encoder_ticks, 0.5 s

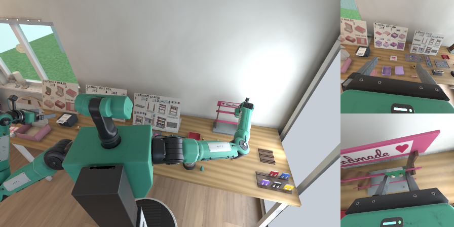R joints 29 67 -11 58 -112 64 -10, 603 -817 173, 51 -14 -85, -27 -96 0, 47. L joints -18 58 80 138 -77 93 7, 337 452 488, 80 -29 -53, -34 -94 0, 110. Torso joints 679. Base. Camera -412 -236 1096, 76 -2 -65, -3 -100 -2
2383,2805,1918,2708,770,2771,1929,47,1842,2712,2957,3619,1172,3105,2131,110,679,0,0,2048

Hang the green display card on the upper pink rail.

2364,2802,1920,2709,774,2754,1928,45,1842,2712,2956,3619,1171,3105,2131,110,679,0,0,2048
